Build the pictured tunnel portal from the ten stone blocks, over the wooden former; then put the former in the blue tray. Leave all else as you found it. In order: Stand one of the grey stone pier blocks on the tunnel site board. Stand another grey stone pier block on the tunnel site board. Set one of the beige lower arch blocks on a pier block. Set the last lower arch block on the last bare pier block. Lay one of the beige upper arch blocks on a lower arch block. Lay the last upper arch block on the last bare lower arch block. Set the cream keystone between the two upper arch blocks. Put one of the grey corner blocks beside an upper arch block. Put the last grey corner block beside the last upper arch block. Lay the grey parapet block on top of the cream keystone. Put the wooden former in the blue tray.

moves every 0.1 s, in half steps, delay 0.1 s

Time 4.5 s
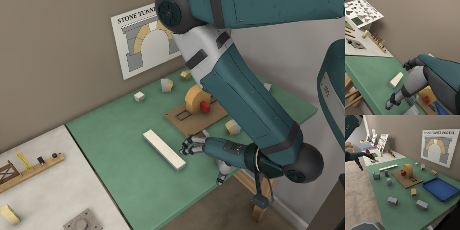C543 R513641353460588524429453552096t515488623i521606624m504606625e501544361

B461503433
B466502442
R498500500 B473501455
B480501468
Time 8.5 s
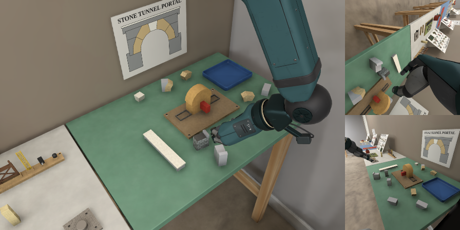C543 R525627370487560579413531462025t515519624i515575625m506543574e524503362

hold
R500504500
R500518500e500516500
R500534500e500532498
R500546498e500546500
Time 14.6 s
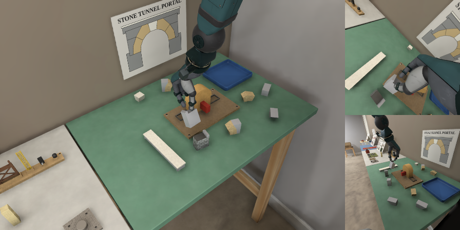C543 R501635403515596477437527573007t516531624i516563624m506543569e543496368

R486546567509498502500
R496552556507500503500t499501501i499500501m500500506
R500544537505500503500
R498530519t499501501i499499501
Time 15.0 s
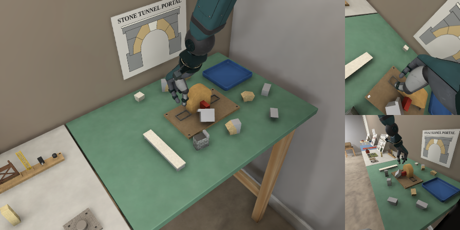C543 R497644416514597481437523574005t516533624i516563625m506543571e541508375

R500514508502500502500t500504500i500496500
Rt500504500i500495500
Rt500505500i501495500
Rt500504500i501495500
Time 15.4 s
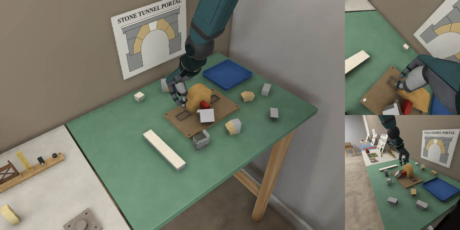C543 R497647418513597482436522574000t515536624i516559625m506543574e540512377

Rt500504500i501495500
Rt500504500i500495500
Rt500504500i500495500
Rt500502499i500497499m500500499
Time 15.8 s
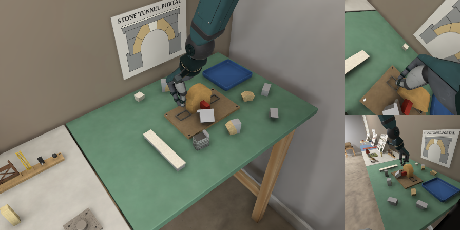C543 R497647418513598482436522574000t515540624i516554626m506543574e540512377

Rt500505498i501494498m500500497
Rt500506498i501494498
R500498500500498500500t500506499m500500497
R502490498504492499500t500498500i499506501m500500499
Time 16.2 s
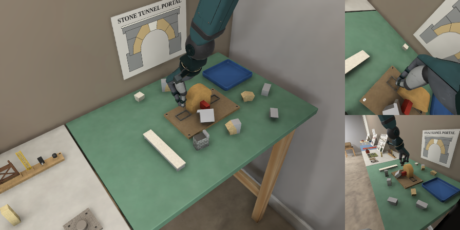C543 R497647418513598482436522574000t515539625i517550625m506543572e540512377

R503480497511486502500t500482501i498523502m500500502
R510468492523472501500t500472500i498531501m500500503
R520460487533460501500t500473499i499529499m500500503
R531464483543452499500
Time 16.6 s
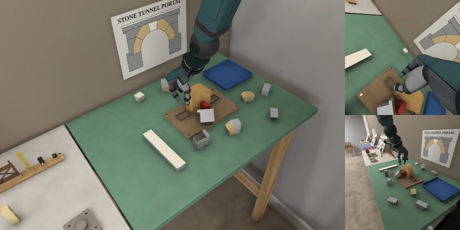C543 R499642417515599496426514565022t515521626i515572627m506543573e541508375

R540472477551448497500t500493499
R546484475556448494500t500498500
R548492475559450491500
R552504476561454488500
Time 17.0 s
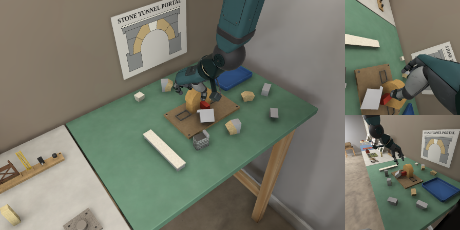C543 R507636414511592537407497536039t515509624i515584626m506543574e543501372

R552514476562458486500
R545532482560466484500
R536546486552472486500
R521548491535484490500
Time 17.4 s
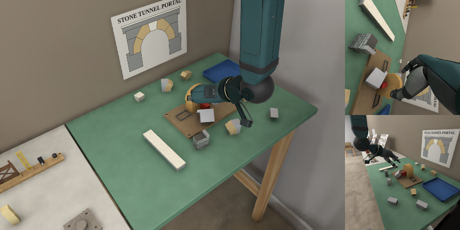C543 R516639411503567575400498506039t515510625i515584626m506543574e541511376

R510538498516492496500
R504522499
hold
R500502500500500500500
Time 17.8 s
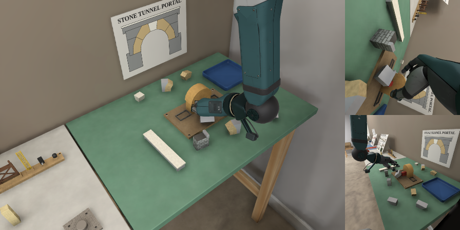C543 R518645411501558582400500501039t515510625i515584626m506543574e538524379

hold
R500500500
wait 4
R500500498
hold
hold
hold
R500510500
R500524500
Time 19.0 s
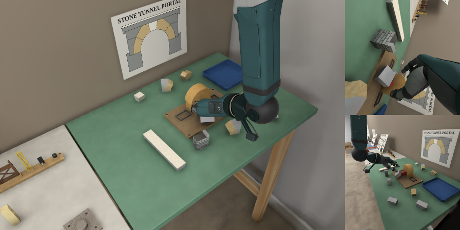C543 R518645410501558582400500501039t515510625i515584626m506543574e538524379

R500536500
R500544500t500505500i500496500
R500538500
R500528500i500501500
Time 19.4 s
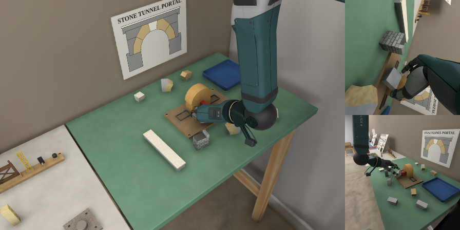C543 R518652411501558582400500501038t515510625i515584626m506543574e537531380

Rt500503500i500503500
R500504498t500503500
Rt500503500
Rt500504500
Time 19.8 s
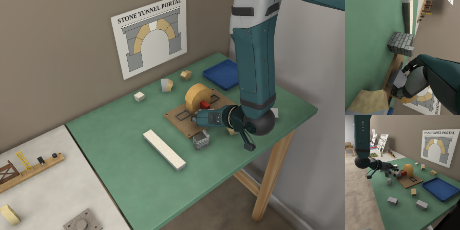C543 R518656411501558582400500501034t515515625i515584626m506543574e537535380

Rt500504500
Rt501500500i500499500
Rt500503499i500495500m500500498
Rm500500497
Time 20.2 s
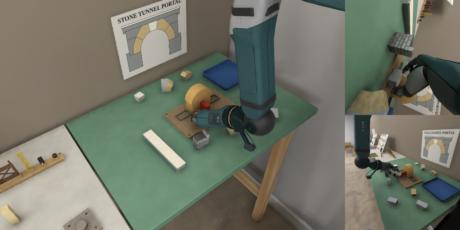C543 R518656410501558582400500501031t515518625i515584626m506543574e537535380

Rt500505499i500495499m500500497
Rt500505500i500495500m500500497
Rt500505500m500500497
Ri500496500m500500497
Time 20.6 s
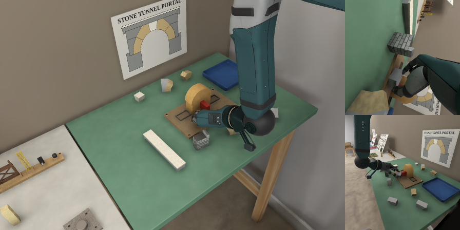C543 R518656410501558582400500501025t515521624i515579625m506543571e537535380

Rt500502500i500499500m500500499
Rt500499500i500501500m500500502
Rt500497500i500503500
Rt500495500i500505500
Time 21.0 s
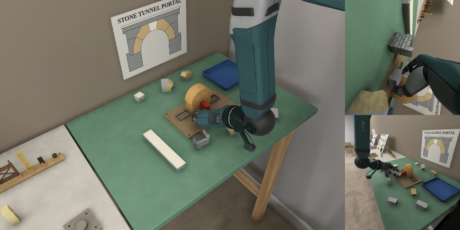C543 R518656410501558582400500501025t515521624i515579626m506543570e537535380

Rt500490500i500507500m500500502
Ri500503500m500500502
Rt500493500i500501500m500500503
hold
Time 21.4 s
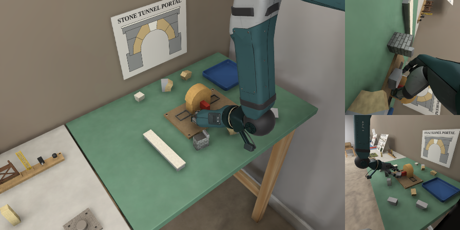C543 R518656410501558582400500501037t515512624i515585626m506543572e537535380

R500500500498500500500
R500500500496502501500
R498502502494502499500
R498502502492504500500
R498502502492504500500
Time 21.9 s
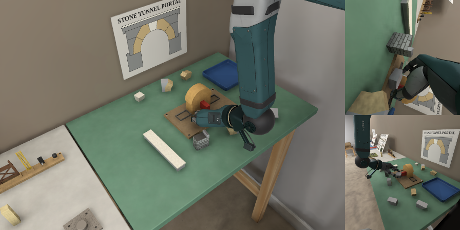C543 R518656410501560580400500502039t515510624i515584626m506543574e537534380

R498500502490504502500
R498502502490504500500
R498502502490504500500
R498502502490504500500
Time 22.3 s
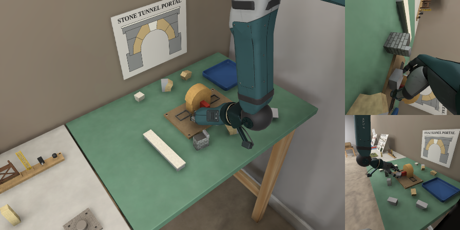C543 R518657411504565576400500505039t515510624i515584626m506543574e537532380

R498502502490506500500
R498502502490506502500
R498502502490506502500
R498502502490504500500
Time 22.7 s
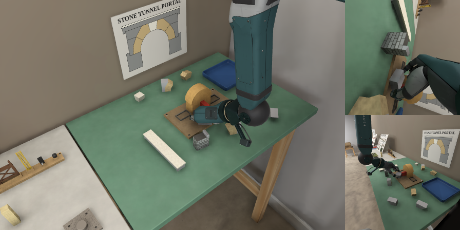C543 R517657411506570571400500509039t515510624i515584626m506543574e538530380

R498500502492504500500
R498502500492504500500
R498502500494504499500
R498500500496502501500
